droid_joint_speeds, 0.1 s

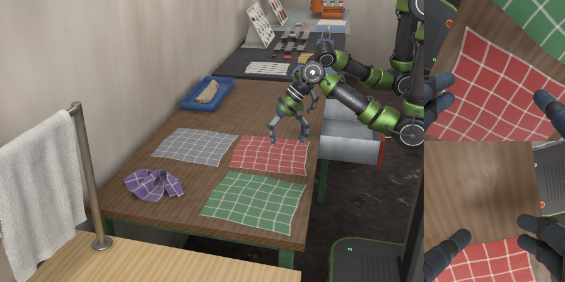R joints -23 -10 128 -21 -83 -150, 419 -117 954, 0 0 -100, -98 18 0, 47, tips 0 -33 146, 12 31 147, -12 31 146. L joints -11 -8 128 -22 -86 -149, 439 194 962, 0 0 -100, 91 42 0, 80, tips 0 49 145, 12 -48 146, -12 -48 146. Torso joints 684. Base. Camera 323 1466 1585, 26 -86 -45, -96 -28 -3

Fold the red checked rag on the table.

[0.00, 0.00, 0.00, 0.00, 0.00, 0.00, 0.63, 0.000, 0.000, 0.000, 0.000, 0.000, 0.000, 0.000, 0.000, 0.000, 0.00, 0.00, 0.00, 0.00, 0.00, 0.00, 0.36, 0.000, 0.000, 0.000, 0.000, 0.000, 0.000, 0.000, 0.000, 0.000, 0.000, 0.130, 0.206, 0.01]
